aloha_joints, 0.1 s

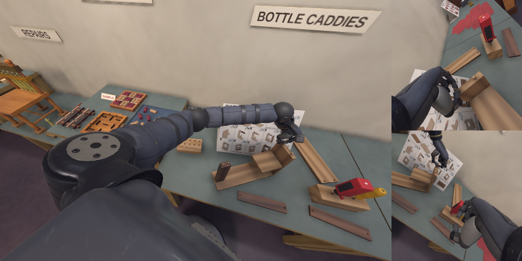R joints 52 88 -53 116 89 -52 -1, 468 -361 314, 0 1 -100, 88 48 1, 7, tips 18 31 106, 18 63 108, 7 44 74, -10 40 66, -21 39 59. L joints 63 11 -65 70 52 -61 11, 637 -45 211, 0 0 -100, -74 67 0, 0, tips 17 -37 106, 19 -57 107, 7 -45 62, -10 -42 56, -22 -42 51. Torso joints 820. Base. Head 40 51. Camera 108 49 726, 48 41 -77, 64 -77 0
[1.096, 0.188, -1.143, 1.228, 0.907, -1.057, 0.185, 0.00, 0.017, -0.037, 0.106, 0.019, -0.057, 0.107, 0.007, -0.045, 0.062, -0.010, -0.042, 0.056, -0.022, -0.042, 0.051, 0.910, 1.532, -0.932, 2.030, 1.552, -0.911, -0.011, 0.07, 0.018, 0.031, 0.106, 0.018, 0.063, 0.108, 0.007, 0.044, 0.074, -0.010, 0.040, 0.066, -0.021, 0.039, 0.059, 0.820, 0.000, 0.000, 0.000, 0.699, 0.886]

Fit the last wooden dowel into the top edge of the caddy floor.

[1.096, 0.187, -1.144, 1.226, 0.907, -1.057, 0.185, 0.02, 0.017, -0.034, 0.106, 0.019, -0.060, 0.107, 0.007, -0.045, 0.062, -0.010, -0.042, 0.056, -0.021, -0.042, 0.051, 0.910, 1.531, -0.931, 2.030, 1.551, -0.912, -0.011, 0.07, 0.018, 0.031, 0.106, 0.018, 0.062, 0.108, 0.006, 0.044, 0.074, -0.010, 0.040, 0.066, -0.021, 0.039, 0.059, 0.820, 0.000, 0.000, 0.000, 0.697, 0.887]
